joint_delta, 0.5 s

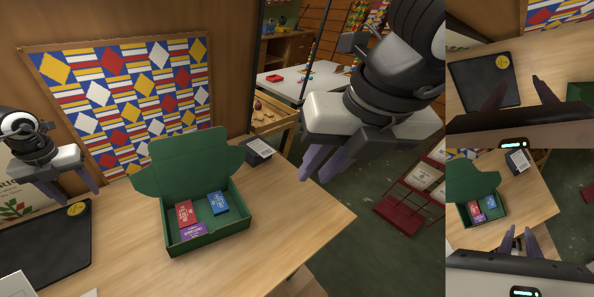R joints 122 59 -88 135 -72 100 -85, 336 -232 1111, 24 -8 -97, -32 -95 -1, 26. L joints 95 47 -105 78 -87 77 -135, 557 327 914, 6 1 -100, 25 -97 0, 71. Torso joints 384. Base. Camera 153 -18 1363, 75 -17 -64, -22 -98 0

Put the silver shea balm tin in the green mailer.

R500501500500500500500500 L433487507337500439375500 B500500500
